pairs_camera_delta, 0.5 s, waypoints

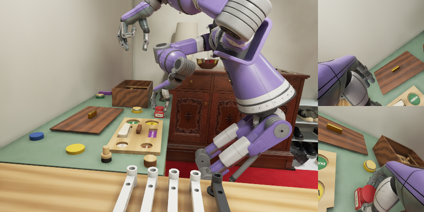R 7 8 974, -4 96 27, -77 -20 60, 40, tips 16 21 124, 24 76 126, 6 76 125, -10 43 56. L -87 -204 722, -3 96 27, 99 6 -10, 45, tips 15 -9 125, 21 -71 127, 4 -67 126, -10 -40 66. Base. Camera 1072, 4 -96 -27

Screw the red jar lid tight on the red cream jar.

R: position x=-1 y=-3 z=+0 rotation rx=+1.2 ry=-27.6 rz=-7.9 grip=+12 thumb thumb_x=-1 thumb_y=-7 thumb_z=+0 index index_x=-1 index_y=+5 index_z=+0 middle middle_x=+0 middle_y=+5 middle_z=+0 ring ring_x=+0 ring_y=-2 ring_z=+8 | L: position x=+0 y=+0 z=+0 grip=-1 thumb thumb_x=+0 thumb_y=+1 thumb_z=+0 middle middle_x=+0 middle_y=+0 middle_z=+0 ring ring_x=+0 ring_y=+0 ring_z=+0 | base forward=+0 left=+0 turn_left=+0.0
